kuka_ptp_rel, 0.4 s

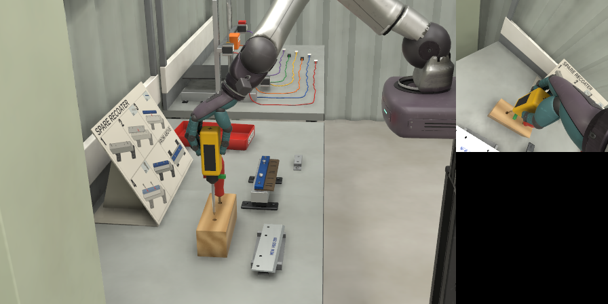R joints 1 54 57 92 88 -54 -91, 562 311 254, -1 0 -100, 100 7 -1, 36, tips 17 21 124, 21 72 126, 5 72 126, -13 67 122, -28 67 109. Torso joints 864. Base. Camera 330 1484 752, 15 -91 -39, -99 -15 -3

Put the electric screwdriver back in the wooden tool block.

PTP_REL {A1 -0.92, A2 2.18, A3 -1.99, A4 0.37, A5 -3.11, A6 1.45, A7 2.97}
GRIP(21.1)
SET_thumb({thumb_x 0.4, thumb_y -7.7, thumb_z 3.1})
SET_index({index_x -0.4, index_y 3.2, index_z 1.2})
SET_middle({middle_x -0.3, middle_y 2.0, middle_z 0.5})
